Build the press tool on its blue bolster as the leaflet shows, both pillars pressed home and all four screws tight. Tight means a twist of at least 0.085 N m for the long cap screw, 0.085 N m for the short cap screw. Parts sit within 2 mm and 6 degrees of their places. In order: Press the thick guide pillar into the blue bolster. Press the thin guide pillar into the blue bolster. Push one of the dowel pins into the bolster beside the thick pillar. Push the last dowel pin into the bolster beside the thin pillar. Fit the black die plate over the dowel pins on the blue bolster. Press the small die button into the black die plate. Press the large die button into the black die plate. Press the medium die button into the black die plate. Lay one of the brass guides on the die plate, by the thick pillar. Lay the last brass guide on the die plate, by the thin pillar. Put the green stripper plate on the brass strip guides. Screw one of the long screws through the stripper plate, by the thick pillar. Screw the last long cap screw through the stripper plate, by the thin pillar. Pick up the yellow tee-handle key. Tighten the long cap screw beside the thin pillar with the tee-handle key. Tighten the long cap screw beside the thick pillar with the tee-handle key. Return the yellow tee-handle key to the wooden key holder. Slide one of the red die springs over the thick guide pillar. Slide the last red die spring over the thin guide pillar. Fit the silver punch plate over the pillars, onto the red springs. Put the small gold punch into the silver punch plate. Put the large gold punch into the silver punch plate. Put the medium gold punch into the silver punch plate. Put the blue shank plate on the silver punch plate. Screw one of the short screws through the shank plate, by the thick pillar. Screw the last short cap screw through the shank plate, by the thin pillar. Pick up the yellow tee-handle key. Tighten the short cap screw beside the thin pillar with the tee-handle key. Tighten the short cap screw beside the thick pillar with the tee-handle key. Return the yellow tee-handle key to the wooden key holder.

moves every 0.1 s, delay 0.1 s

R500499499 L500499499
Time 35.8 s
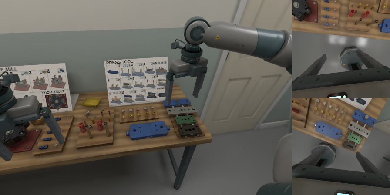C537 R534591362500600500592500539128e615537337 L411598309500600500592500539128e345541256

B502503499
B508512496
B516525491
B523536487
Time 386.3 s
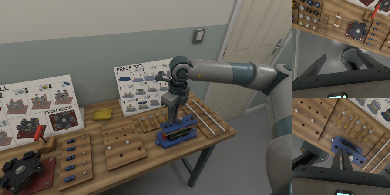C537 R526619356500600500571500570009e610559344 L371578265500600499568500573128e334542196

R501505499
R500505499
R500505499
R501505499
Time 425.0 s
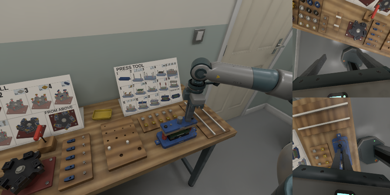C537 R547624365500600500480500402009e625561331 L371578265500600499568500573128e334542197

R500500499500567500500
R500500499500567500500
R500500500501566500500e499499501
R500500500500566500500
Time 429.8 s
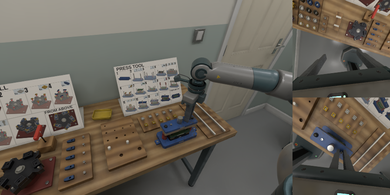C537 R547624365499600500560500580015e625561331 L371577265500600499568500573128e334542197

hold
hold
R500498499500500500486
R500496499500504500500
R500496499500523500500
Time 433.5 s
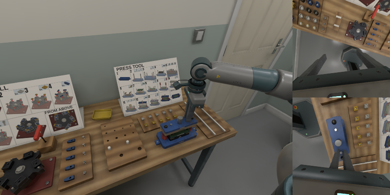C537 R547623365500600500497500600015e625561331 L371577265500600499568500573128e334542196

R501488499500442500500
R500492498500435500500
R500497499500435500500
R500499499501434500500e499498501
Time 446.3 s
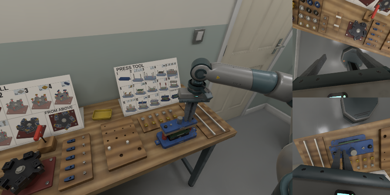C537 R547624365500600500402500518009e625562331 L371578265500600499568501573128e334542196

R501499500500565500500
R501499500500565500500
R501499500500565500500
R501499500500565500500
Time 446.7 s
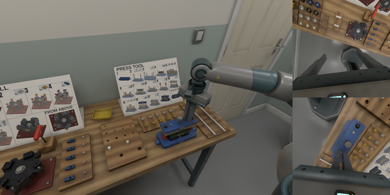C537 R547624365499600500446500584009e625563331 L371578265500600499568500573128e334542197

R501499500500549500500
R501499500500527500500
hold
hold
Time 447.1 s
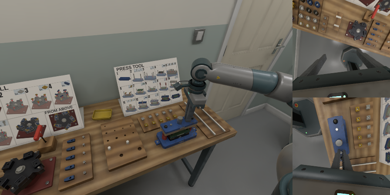C537 R547624365499600500497500600009e625563331 L371578265500600499568500573128e334542197

hold
R501498499500500500510
R501498499500500500506
R501499499
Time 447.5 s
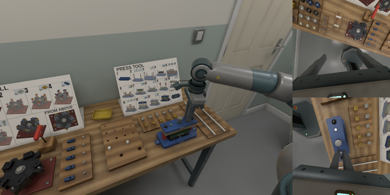C537 R547624365499600500498500600019e625563331 L371578265500600499568500573128e334542196

hold
hold
R500493499e498496502
R500483499500499500500e497493503
R493473503500490500500e490490510
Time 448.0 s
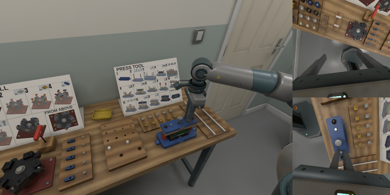C537 R547623365499600500498500600015e625562331 L371578265500600499568501573128e334542196

R484468507500477499500
R474473512500464500500
R467484516500456500540
R465494517500451500540
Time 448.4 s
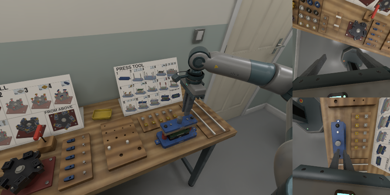C537 R541612368500600500468500595015e617559338 L371577265500600499568501573128e334542197

R464498518501450500540
R464500518501449500540
R464501518501450500534e465500522
R465502517501452500500
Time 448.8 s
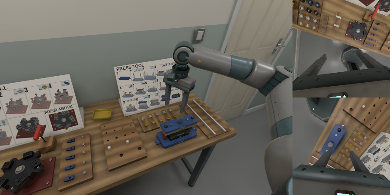C537 R527612375500600500418500557094e604560347 L371577265500600499568501573128e334542196

R468503515501456500500
R478503511500468500500
R490502505500483500500
R498500501
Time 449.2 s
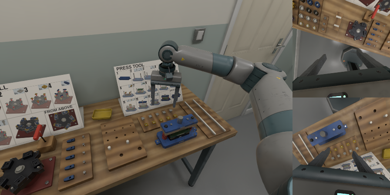C537 R517613380501600500401501511094e596560352 L371577265500600499568500573128e334542196

hold
hold
hold
B502503504
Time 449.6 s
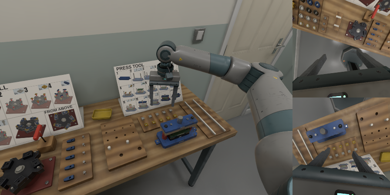C537 R517613380501600500400501509094e595560352 L371577265500600499568500573128e334542196

B506511515
B512522528
B517532541
B521541552
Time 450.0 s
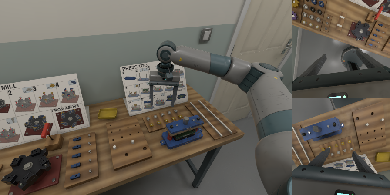C537 R516613381500600500400500509094e588560354 L370576265499600499568501573128e330542193

B524548561
B527553567
B528556572
B528558574
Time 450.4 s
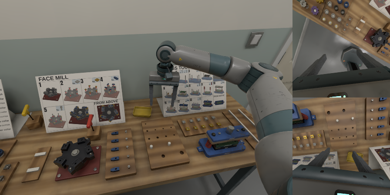C537 R517613380500600500400500509094e588560354 L371577265500600499568501573128e331542192

B527557574
B526554570
B525550565
B522544557
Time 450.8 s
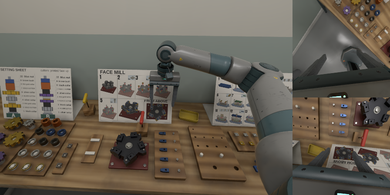C537 R517613380501600500400501509094e590560354 L371577265500600499568500573128e333542192

B518536547
B514526535
B509516522
B504506509
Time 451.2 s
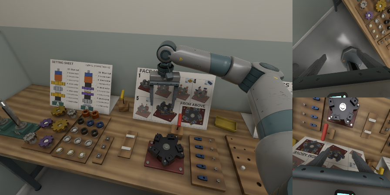C537 R518613380501600500400501509094e596560352 L372577265500600500568500573128e335542196

hold
hold
hold
hold
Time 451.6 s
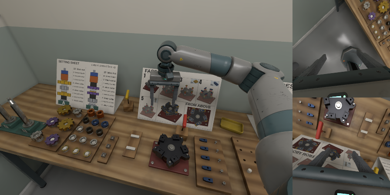C537 R517613380500600500400500509094e595560352 L371576265500600499568501573128e333542196

hold
hold
hold
hold
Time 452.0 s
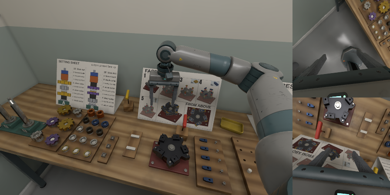C537 R517613380501600500400501509094e596560352 L371577265500600499568500573128e334542196

R501494499
R499488500500498500500
R490477507500490500500
R479469514500479500500e473480511
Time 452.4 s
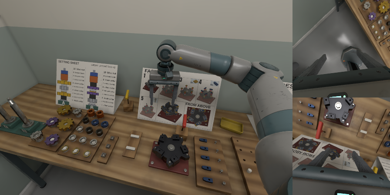C537 R516610381501600500400501507094e594558353 L371577265500600499568500573128e334542196

R466465522500467500500e460472515
R459465527500460500500e450469516
R454466531500456500500e446465513
R453467532500454501500e442469511
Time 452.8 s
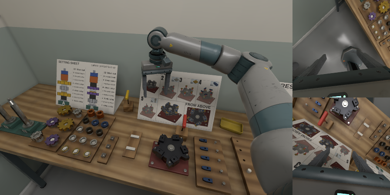C537 R504599389501600499406500467094e578548358 L371577265500600499568501573128e334542196

R453467533501453501500
R454469532501453501500e437476505
R455474531501454501500e436475501
R457483530501456501500
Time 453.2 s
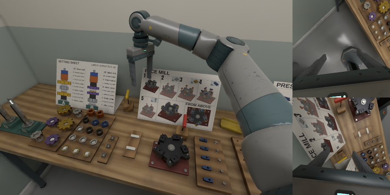C537 R487587401500600499440499420094e556537360 L371577265500600499568501573128e334542196

R465510525501464501500
R474537519501473501500
R482557515501480500500
R485560512501483501500
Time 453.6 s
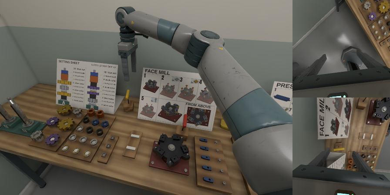C537 R474592410500600499479499402094e541541360 L371577265500600500568500573128e335542197

R488551509501486501500
R490540506501489501500
R494527504501493500500
R497518502
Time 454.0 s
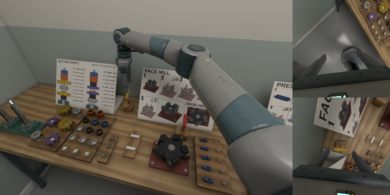C537 R469610413500600499496499400094e536550360 L371577265500600499568500573128e334542196

R500509500
R501504500
hold
hold
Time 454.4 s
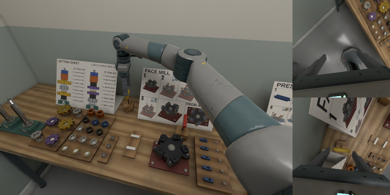C537 R469614414500600500498500400094e535551361 L371577265500600499568500573128e334542196

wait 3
R502499499
R502500499
R502504498503501501500
R502510496504502501500
R502515496504501501500
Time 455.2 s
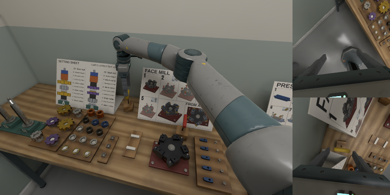C537 R469615414500600502497502400094e538552361 L371577265500600499568500573128e335542196

R502517497
R501519499
R501518499
R501514499
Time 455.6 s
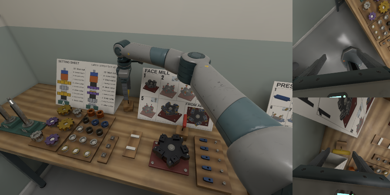C537 R469622413499600504496504400094e540556361 L371577265500600499568500573128e334542196

R501508499
hold
R501501499
hold
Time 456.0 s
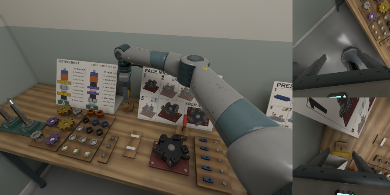C537 R469625413499600504496504400094e540557361 L371577265500600499568500573128e334542196

R501500499500500500460
R502499499500500500460
R502499499500500500460
R502499499500500500490
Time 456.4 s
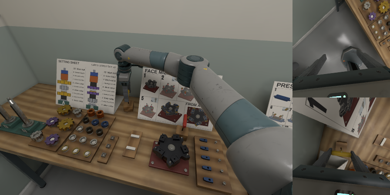C537 R469625413500600504496504400077e540557361 L371577265500600499568500573128e334542196

R501499499500500500490
R501499499500500500490
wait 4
R502492499
R502484499
R502474498
R501469498
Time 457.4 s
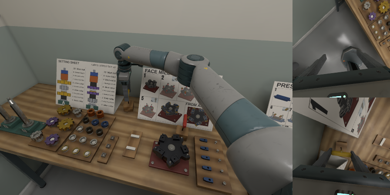C537 R469622413499600504496504400077e540555361 L371577265500600499568500573128e334542196

R501471498
R502475499
R509471497500496500500
R516461495500492500500
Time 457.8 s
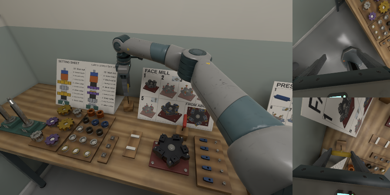C537 R469612413499600504497504400077e540549361 L371577265500600499568500573128e335542196

R523452492499487500500
R528448490499485499500
R530448490499483499500
R533453488499481499500
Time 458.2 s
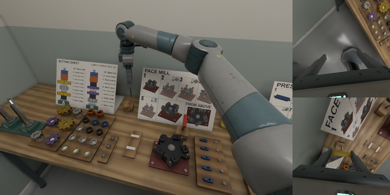C537 R477595410499600504513504401077e549540361 L371577265500600499568500573128e334542196

R542469486499476499500
R552486483499470499500
R559498481499467499500
R561501481499466499500
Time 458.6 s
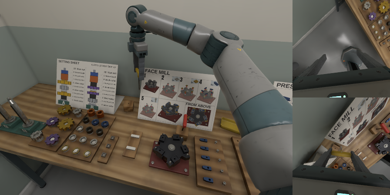C537 R492585405499600503544503410077e567538359 L371577265500600499568500573128e335542196

R560502480499465499500e557505488
R559502479498465499500
R559502479498465499500
R560502480499465498500
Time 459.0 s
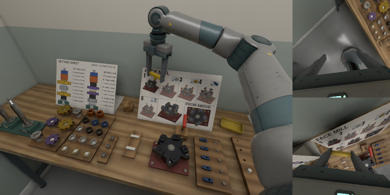C537 R513586398499600502578502438077e588540354 L371577265500600499568500573128e334542196

R560502480499465499500
R559501480499465499500
R559502480498466499500
R556502481499467499500
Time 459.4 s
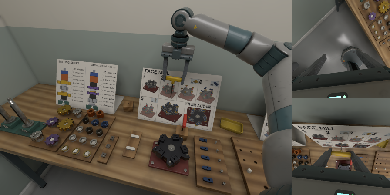C537 R535587391499600501597501477077e606544345 L371577265500600499568500573128e334542196

R549503483499471499500
R538503486499477499500
R523502492499486499500
R510500496
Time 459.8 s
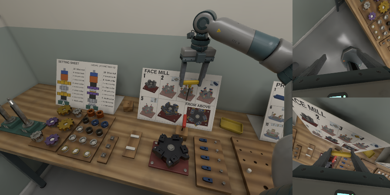C537 R551588386500600500599500511077e617547337 L371577265500600499568500573128e334542197

hold
hold
hold
hold
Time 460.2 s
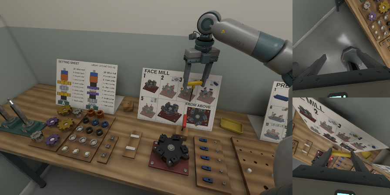C537 R553589385500600500599500514077e618547337 L371577265500600499568501573128e334542197

B499499494
B498496484
B497493472
R503500500500500501500 B495490462
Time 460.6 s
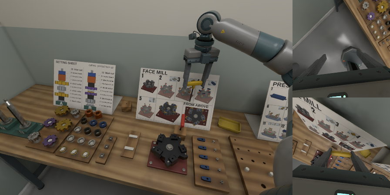C537 R553588385501600500599499514077e621547336 L371577265500600500568500573128e335542199

R503500500 B494488452
B493486443
B492485435
B490483430
